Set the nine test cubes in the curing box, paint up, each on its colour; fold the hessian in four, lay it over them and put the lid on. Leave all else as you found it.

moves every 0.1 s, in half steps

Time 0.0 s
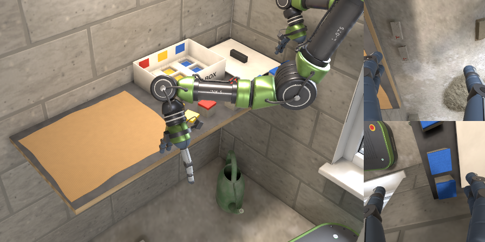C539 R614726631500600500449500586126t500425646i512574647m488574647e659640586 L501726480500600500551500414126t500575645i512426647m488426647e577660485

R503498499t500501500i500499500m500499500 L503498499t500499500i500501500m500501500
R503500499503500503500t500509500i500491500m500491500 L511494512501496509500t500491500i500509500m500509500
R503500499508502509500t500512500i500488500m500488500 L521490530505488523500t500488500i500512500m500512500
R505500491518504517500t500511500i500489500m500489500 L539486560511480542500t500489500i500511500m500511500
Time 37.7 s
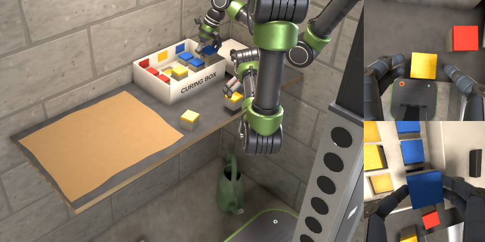C539 R531725637506595532575474561045t500469644i512531646m488531646e610689584 L555737591471590531573500568064t500542646i512460646m488460646e558695475

R503598499 L501554498t500488500i500512501m500512501
R506580500 L503542499i500512500m500512500
R504558501 L503524499t500496499i500503499m500503499
R502544501t500523493i500479494m500480494 Lt500486496i500510497m500510497
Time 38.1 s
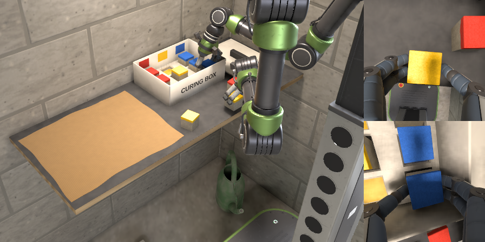C539 R531740638507595532575474561045t500469644i512531646m488531646e612690582 L555745591471590531573500568048t500533646i512468647m488468647e558695475

R501528498t500508499i500493499m500493499 Lt500474491i500520495m500520495
R501516498t500499500i500501500m500501500 Lt500468487i500526492m500526492
Rt500498500i500502500m500502500
R499498496t500498499i500503500m500503500 Lt500469488i500526492m500526492
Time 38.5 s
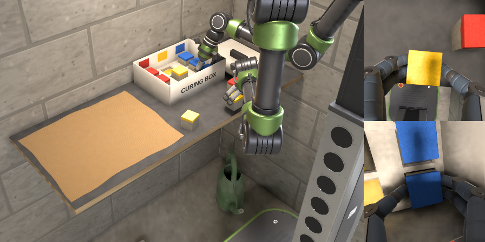C539 R531744638506595532575475561049t500466645i512533646m488533646e612690582 L555746591471590531573500568044t500530644i512470646m488470646e558695475

R499484496
R499468496 L501496498
R499446497 L501476498
R501430496t500496501i500504500m500504500 L497452501
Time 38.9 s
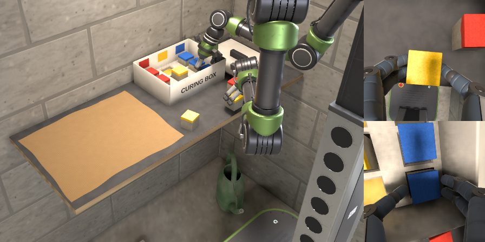C539 R531740637506595532575475561052t500465644i512535646m488535646e612690582 L555745590471591531573500568044t500530644i512470646m488470646e558695475

R510412497499498502500t500493501i500507500m500506500 L488424511501500498500
R525406500496496505500t500493501 L473410523
R556418508492494510500 L454408542
R590442516487492514500 L436414557
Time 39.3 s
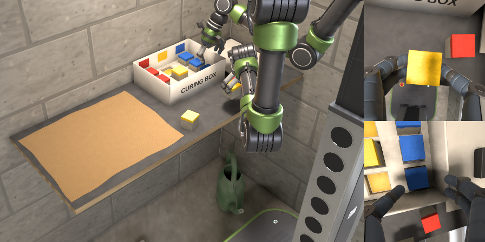C539 R534725638503595530575478563065t500459645i512541646m488540646e613691583 L551732594472591531574499568044t500530644i512470646m488470646e559696479

R614470511481488519500 L422424569
R621490499475484523500 L416434575
R607510471472482526500 L410444579
R582528443471482528500 L407456581
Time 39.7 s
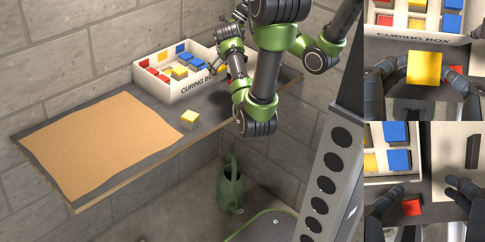C539 R553722638488598517571497571066t500458645i512541646m488541646e627694579 L537720607472591531574499568044t500530644i512470646m488470646e557696497

R552542414471482528500 L403470581
R526552397472482526500 L402480583
R509548404476486521500 L400490582
R502538425482490515500 L400492584
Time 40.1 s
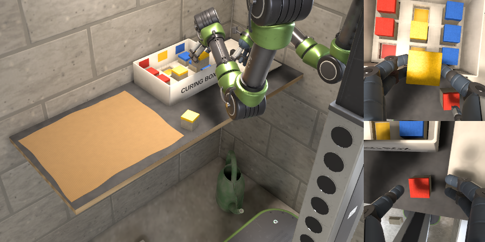C539 R559730622471596499562519576066t500458645i512541646m488541646e637696568 L520717621472591531574499568044t500530644i512470646m488470646e550693514

R500522456489494509500 L400496584
L402496585
L404496584
R501498496 L408496579501502503500
